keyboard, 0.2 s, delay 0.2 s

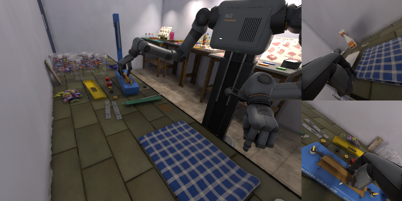R -158 325 898, 1 100 -1, -93 1 -37, 11, tips 16 32 124, 25 60 125, 6 60 125, -13 41 59. L 318 323 293, -10 94 -32, 31 34 89, 0, tips 24 -44 81, 24 -47 124, 6 -44 75, -13 -41 67. Base. Camera 395, 2 50 87, 100 -4 0

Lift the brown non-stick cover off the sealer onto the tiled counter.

R> a1 r8 s1 x11 ring 0 1 -2
